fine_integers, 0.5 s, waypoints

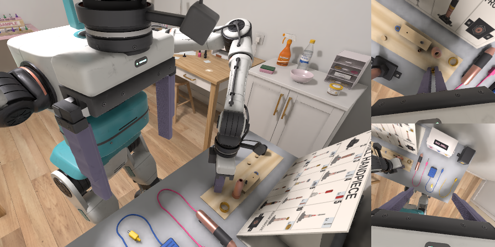R 388 -208 356, 0 0 -100, 0 -100 0, 128. L 451 53 18, 0 0 -100, 43 -90 0, 11. Base. Camera 556 -362 588, -39 69 -61, 85 52 4
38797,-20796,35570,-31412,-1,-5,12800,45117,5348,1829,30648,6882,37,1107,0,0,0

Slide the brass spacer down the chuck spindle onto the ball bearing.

38797,-20796,35567,-31412,-2,-5,12800,44526,8457,9823,30647,6882,40,27,-1,0,0
